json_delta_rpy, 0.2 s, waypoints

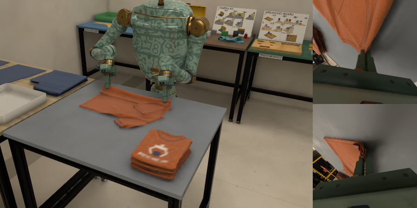R 447 -159 37, 52 27 -81, -84 0 -54, 4. L 447 201 35, 52 26 -81, -84 0 -54, 4. Base. Camera 1673 699 686, -81 -36 -45, -42 91 3

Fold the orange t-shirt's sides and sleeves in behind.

{"right": {"position": {"x": -11.8, "y": -0.6, "z": -6.0}, "rotation": {"roll": 0.3, "pitch": 0.4, "yaw": 0.0}, "grip": 0.03}, "left": {"position": {"x": -11.8, "y": -0.3, "z": -6.1}, "rotation": {"roll": 0.0, "pitch": 0.5, "yaw": 0.0}, "grip": 0.00}, "base": {"forward": 0.1, "left": 0.0, "turn_left": 0.0}}
